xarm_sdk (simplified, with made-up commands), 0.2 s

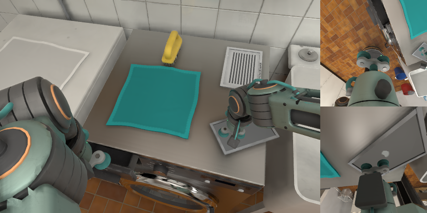R 615 -248 865, 1 0 -100, -59 -80 0, 0. L 623 126 1114, 0 0 -100, 0 -100 0, 40. Camera 441 45 1499, 50 -20 -84, -48 -87 -8
right.set_servo_cartesian([614.8, -248.3, 864.9, 180.0, -0.4, -36.5])
right.set_gripper_position(0)
left.set_servo_cartesian([623.0, 126.3, 1113.5, 180.0, 0.0, 0.0])
left.set_gripper_position(850)

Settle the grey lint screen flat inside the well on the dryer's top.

right.set_servo_cartesian([623.4, -258.4, 886.3, 179.9, -0.3, -31.2])
left.set_servo_cartesian([622.5, 126.2, 1114.0, 180.0, 0.0, 0.0])
